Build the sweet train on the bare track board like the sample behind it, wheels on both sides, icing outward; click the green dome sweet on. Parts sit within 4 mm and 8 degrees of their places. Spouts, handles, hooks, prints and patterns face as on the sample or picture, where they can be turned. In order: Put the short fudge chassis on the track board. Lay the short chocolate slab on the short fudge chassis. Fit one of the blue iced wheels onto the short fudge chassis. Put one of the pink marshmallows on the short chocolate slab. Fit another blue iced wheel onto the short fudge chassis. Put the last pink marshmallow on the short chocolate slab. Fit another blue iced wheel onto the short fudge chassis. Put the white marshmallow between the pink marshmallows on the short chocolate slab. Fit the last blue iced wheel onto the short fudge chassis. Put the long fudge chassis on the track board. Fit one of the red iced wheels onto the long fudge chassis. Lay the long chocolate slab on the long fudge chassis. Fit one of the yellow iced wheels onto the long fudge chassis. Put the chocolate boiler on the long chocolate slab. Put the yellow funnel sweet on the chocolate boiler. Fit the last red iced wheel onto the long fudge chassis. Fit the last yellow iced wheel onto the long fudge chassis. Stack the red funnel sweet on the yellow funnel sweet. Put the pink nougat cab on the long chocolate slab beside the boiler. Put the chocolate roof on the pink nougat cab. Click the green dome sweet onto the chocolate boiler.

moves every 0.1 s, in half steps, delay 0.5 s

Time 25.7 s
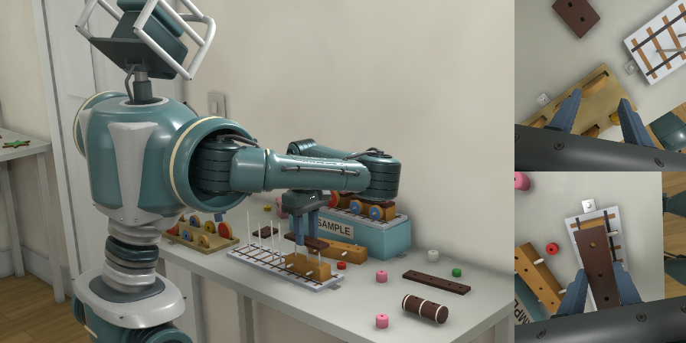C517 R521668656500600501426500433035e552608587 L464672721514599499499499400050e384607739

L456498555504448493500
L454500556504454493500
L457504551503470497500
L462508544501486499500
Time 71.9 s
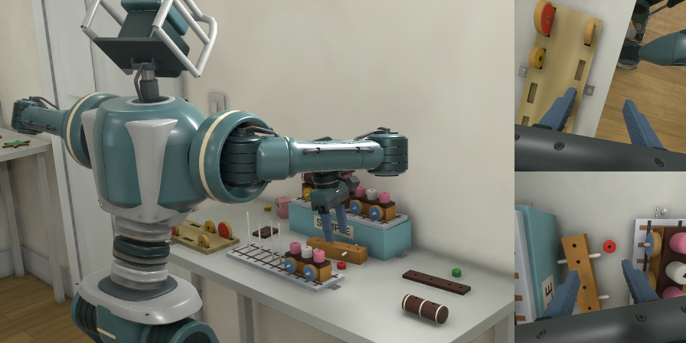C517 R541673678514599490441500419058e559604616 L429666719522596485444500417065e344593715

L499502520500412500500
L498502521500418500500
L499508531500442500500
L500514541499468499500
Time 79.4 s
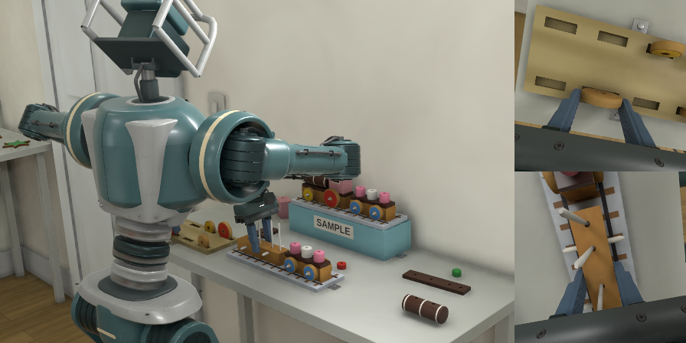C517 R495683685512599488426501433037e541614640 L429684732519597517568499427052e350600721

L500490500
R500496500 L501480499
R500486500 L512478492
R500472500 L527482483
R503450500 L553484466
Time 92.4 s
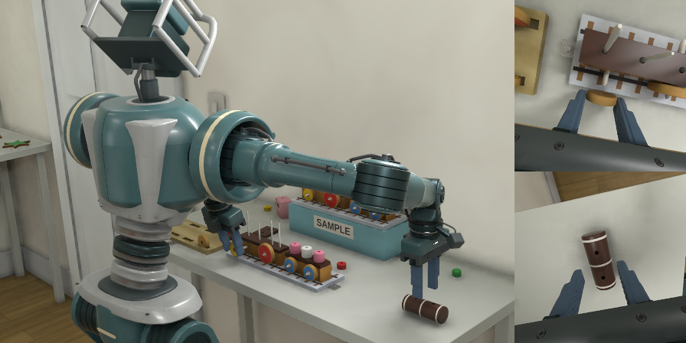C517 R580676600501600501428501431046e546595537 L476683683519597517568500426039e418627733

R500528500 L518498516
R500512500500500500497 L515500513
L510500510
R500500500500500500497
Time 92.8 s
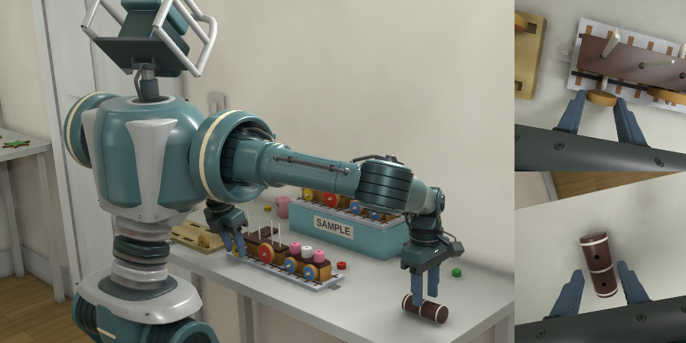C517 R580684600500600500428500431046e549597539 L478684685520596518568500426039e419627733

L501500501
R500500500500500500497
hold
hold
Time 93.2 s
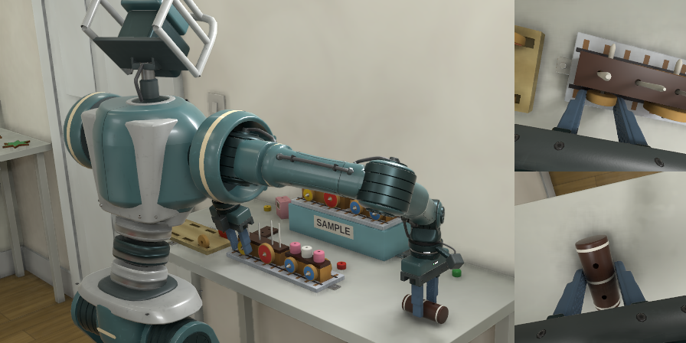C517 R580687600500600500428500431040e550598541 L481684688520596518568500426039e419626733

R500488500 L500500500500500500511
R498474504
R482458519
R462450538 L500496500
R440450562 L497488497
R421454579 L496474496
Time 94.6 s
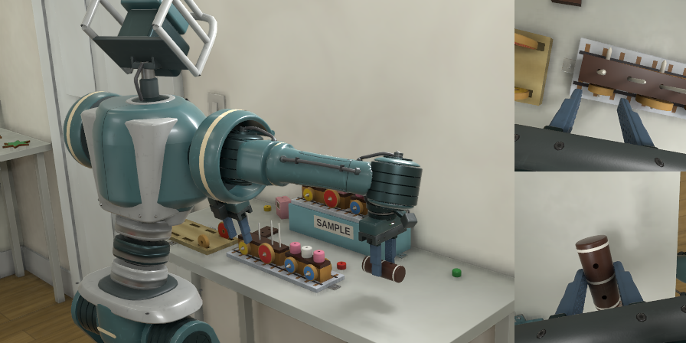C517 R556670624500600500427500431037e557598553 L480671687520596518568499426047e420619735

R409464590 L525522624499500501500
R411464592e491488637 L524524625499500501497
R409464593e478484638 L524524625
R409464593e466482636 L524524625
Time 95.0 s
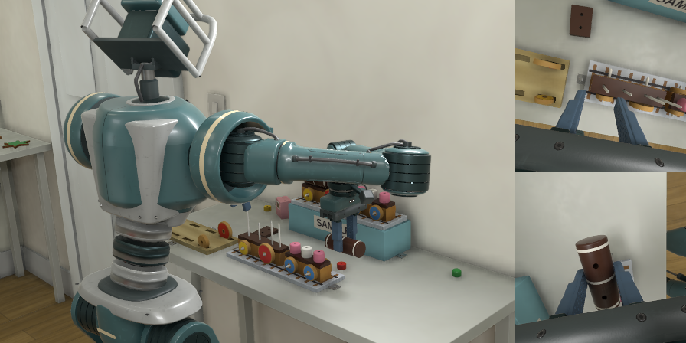C517 R537663643500600499427500432037e564599577 L482656700519597517568500426041e413609739

R408464592500502500500 L524524625500500503500e508500500
R409466590 L525524624e521498499
R414472586 L527522623
R421488577501500501500 L526528621500502500500
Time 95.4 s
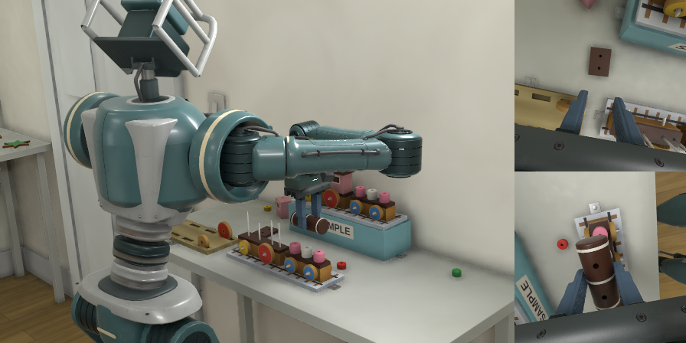C517 R518655662500600499426500432037e563597606 L487660726518597516568499426035e405609740

R443512556 L524532620
R466534534 L522540608500500500500
R487540515 L517552577
R497534506 L513558543501500501500
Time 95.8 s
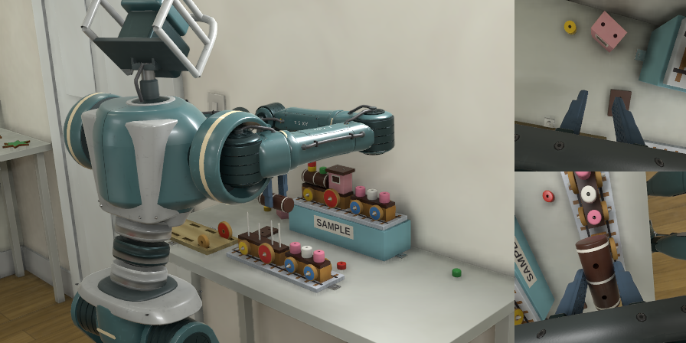C517 R499648681500600499426499433037e551593632 L492664752517597515568499426035e409609740

R500520500 L505552517
L503536503
L501518499
hold
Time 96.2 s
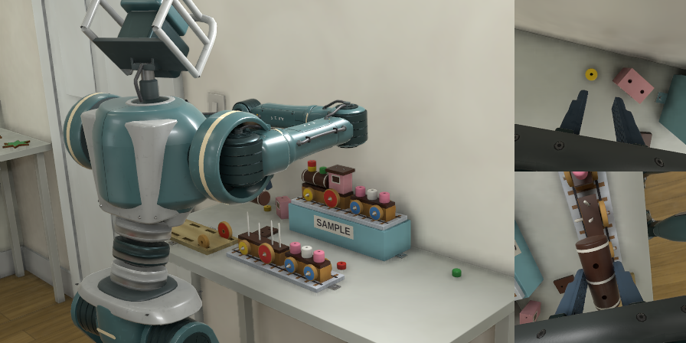C517 R489651691500600499426499433037e544596641 L497671776517598514567498426035e420612737

hold
hold
R501502499 L500510500
R503506500 L500520500
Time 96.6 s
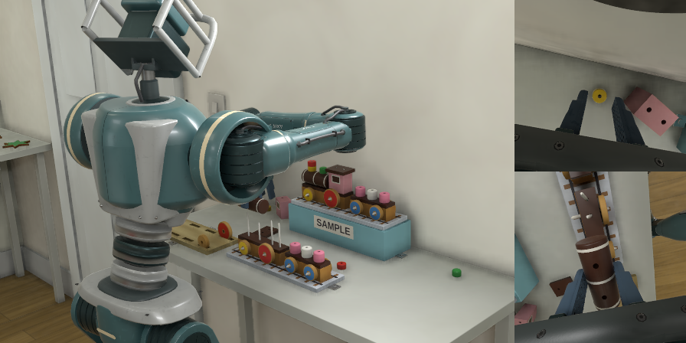C517 R489655692500600499426499433037e544597641 L498681779517598514567499426035e424615736

R501514501499500501500 L500532500
R500522500 L501536499500500500497
R497532500 L501532499
R500540500 L501522499500500500497
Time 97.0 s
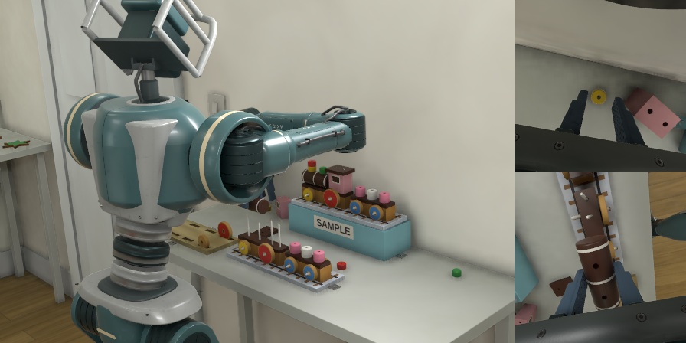C517 R489655691500600500426500433037e544597641 L498681779517598514567499426035e424616735

R500548500 L499510501
R500550500 L500504500500500500497
R499548501
R500542500 L500500500500500500497
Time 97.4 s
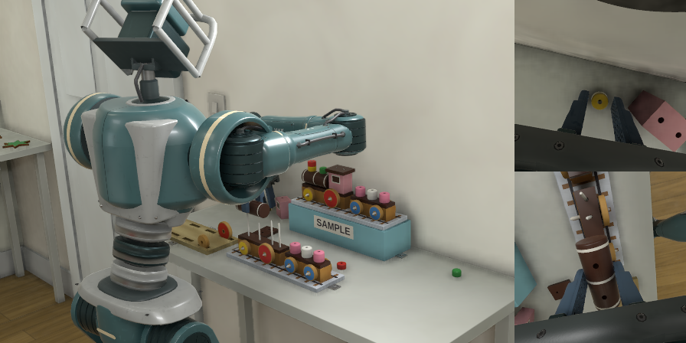C517 R489659691499600499426499433037e544600641 L498688779516598514567499426032e426619734

R500530500
R500516500 L500500500500500500497
hold
R500502500
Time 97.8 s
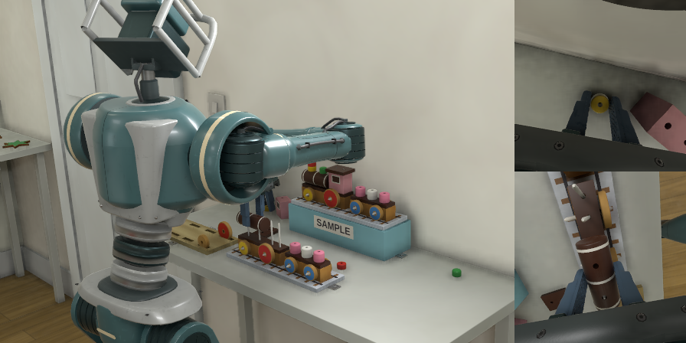C517 R489669692499600499426499433037e543605641 L498690779516598514567499426026e426619734

hold
hold
R500500500500500500510
hold
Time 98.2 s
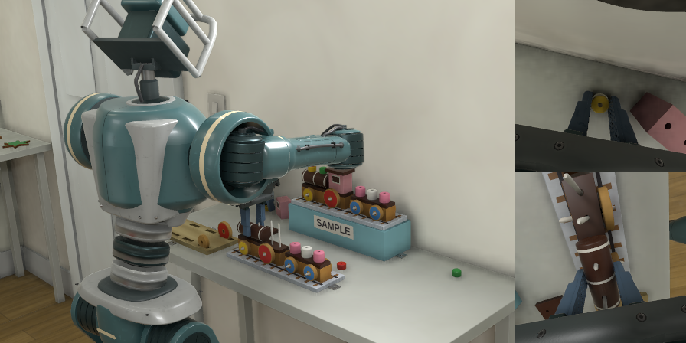C517 R489674692499600499426499433037e542607641 L498690779516598514567499426023e426619733

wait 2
L500494500e497490503
L500484500
R500492500 L499474493
R500480500 L495474474
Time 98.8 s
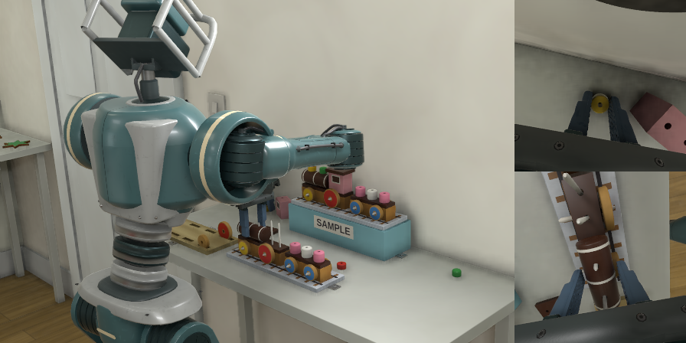C517 R489674692499600499426499433047e543607641 L498690779516598514567499426023e426619733

R501456499 L492472450
R503430497 L488466423
R512416481500500500497 L486458400
R527418458 L483454385e449482512
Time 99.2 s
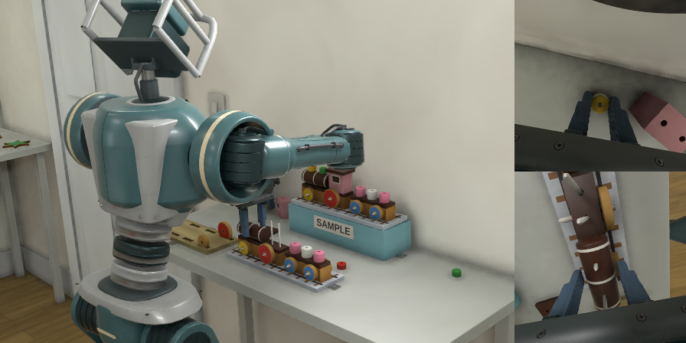C517 R489673692499600499426499433047e543607641 L498687778516598514567499426023e425617735

R545444434500500500497 L482454378e457482510
R560480411 L482454375e471484508
R569512395500500500497 L482454375e483488505
R572528389 L482452375e497490503
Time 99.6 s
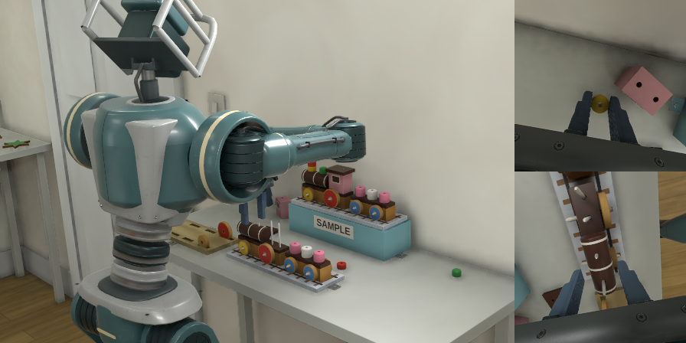C517 R490661690499600499426499433044e545600639 L496680764517598514567500426023e415615738

R569536389499500499497 L483452376499500499500e508492500
R567538391 L483452376e521492499
R566534398 L483454379e535492497
R557530409 L483458382e547494495
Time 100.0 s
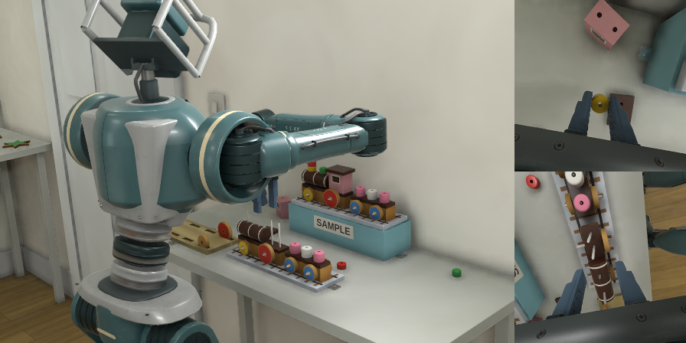C517 R501654673499600500426499433038e557597622 L492670739516598515567500426023e408612739

R543522432 L487466398
R528514454 L489478420
R516508477 L493492449
L497508476
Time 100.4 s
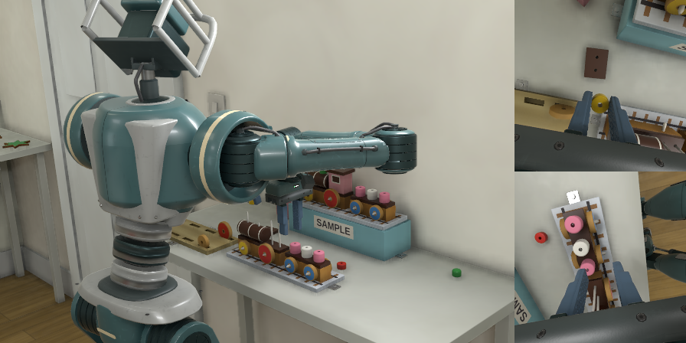C517 R515662651499600500426499433035e565599594 L488660713517597515567499426023e411610739

L497514491
hold
L501502499
hold
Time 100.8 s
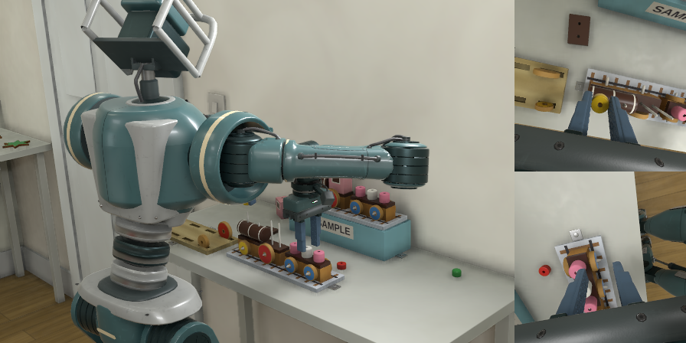C517 R522665640499600500426499433035e564600579 L486655696517597515567499426023e420610738

hold
hold
L500504500
L500508500
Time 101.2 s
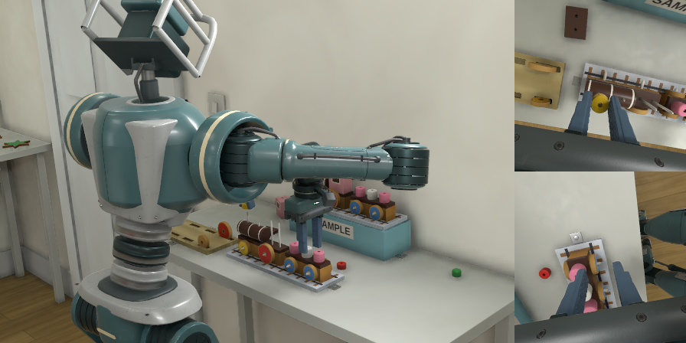C517 R522665640499600499426499433035e564600579 L485657695517598514567499426023e420611737

L500516500
L500522500
L500532500
L499540501
L499534501
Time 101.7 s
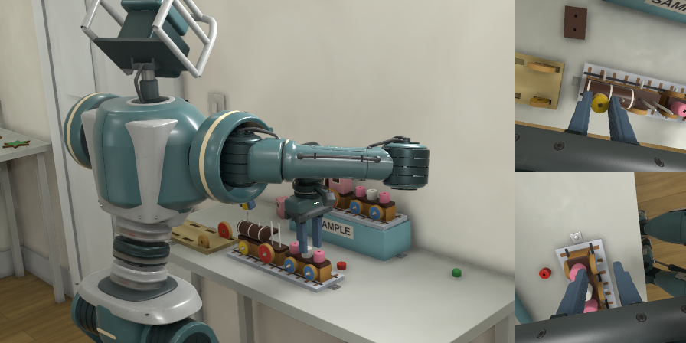C517 R522665640500600499426499433035e565600579 L485658695517598514567499426023e420612737

L500520500
L500508500
hold
L500502500
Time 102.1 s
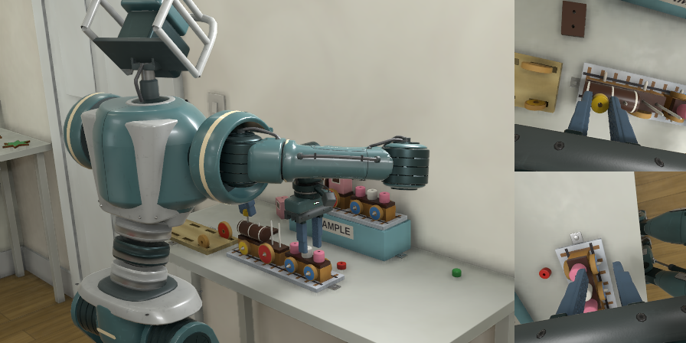C517 R522665640500600499426499433035e564600579 L485664695517598514567499426023e420615737

hold
L500500500501500501511
hold
L500500500500500500500
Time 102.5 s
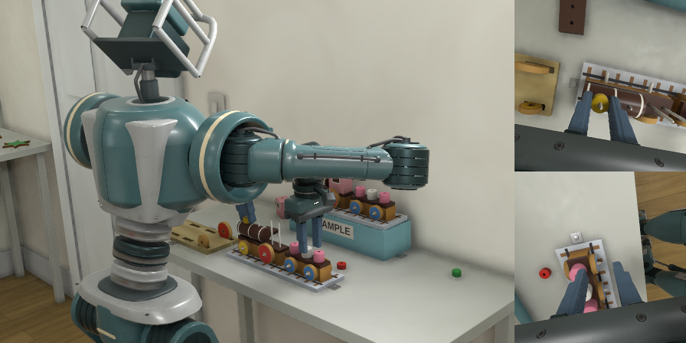C517 R522665640500600499426499433035e564600579 L485667695517598514567499426023e419616736

L500500500
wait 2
L500496500
L500488500
L500478500
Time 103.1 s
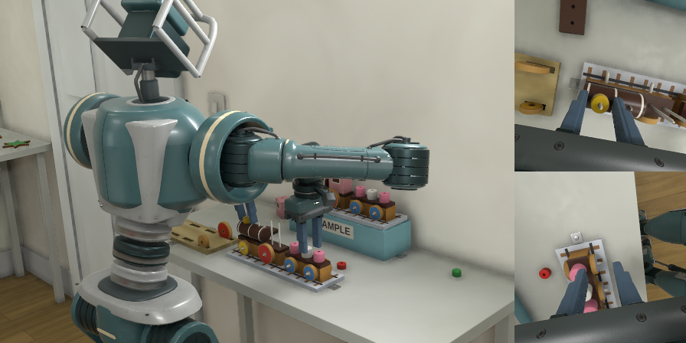C517 R522665640499600499426499433035e564600579 L485667695516598515567500426034e419616736

L498458504
L493444510500500500529e494464511
L479452528
L466476546
L454508562501500499500
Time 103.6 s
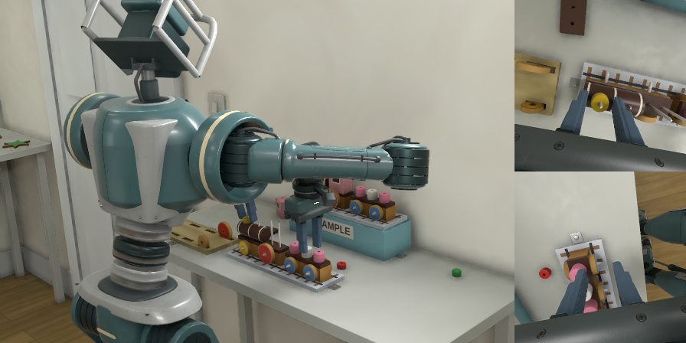C517 R522665640500600499426499433035e564600579 L485664695517598515567500426034e420615737

L448532570503500497500
L448548570503500497500
L451550565503500497500
L460546551
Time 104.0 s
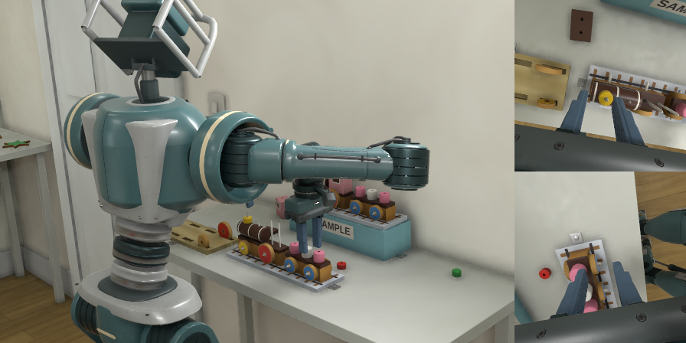C517 R522665640499600499426499433035e564600579 L482656700517597515567500426034e414609739

L472540537
L485532522
L494524508
hold
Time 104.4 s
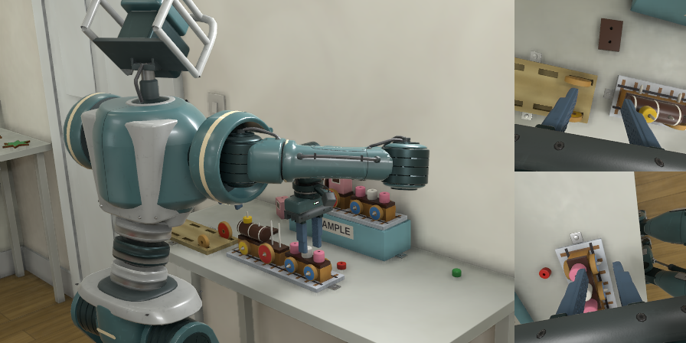C517 R522665640499600499426499433035e564600579 L471664715519597516567500426063e393611739

L501504499
hold
hold
L500506500
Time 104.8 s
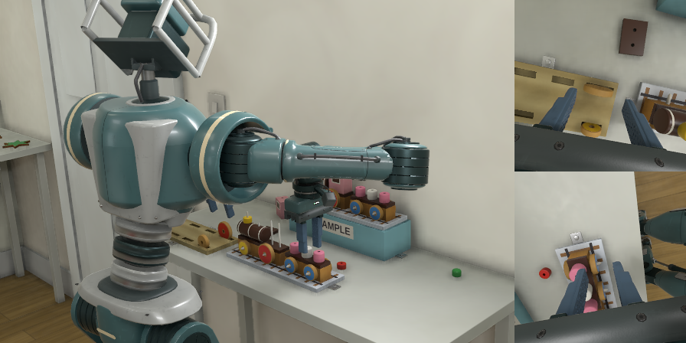C517 R522665640500600499426499433035e565600579 L467671720519597517567500426063e386612738

L499516499499502499500
L499532499
L499542501e500510497
L500544500
L500540500501500499497
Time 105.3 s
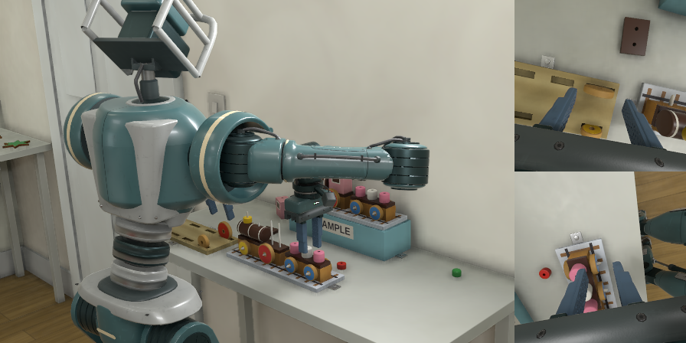C517 R522665640500600499426499433035e565600579 L467672720519597517567500426063e387613738

L499530499
L500518500500500500497
L500510500
L500504500500500500497
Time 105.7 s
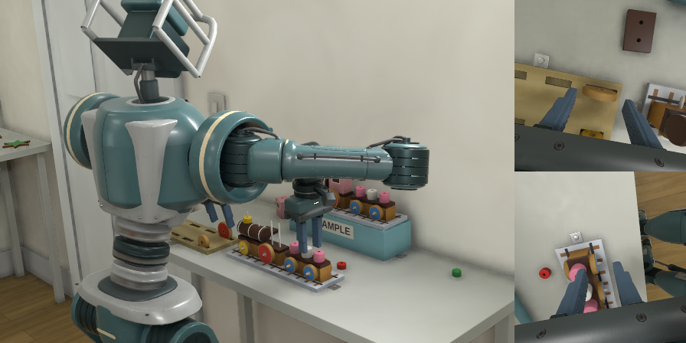C517 R522665640500600499426499433035e564600579 L467679720520597516567499425063e386615737

hold
L500498500500500500497
hold
hold
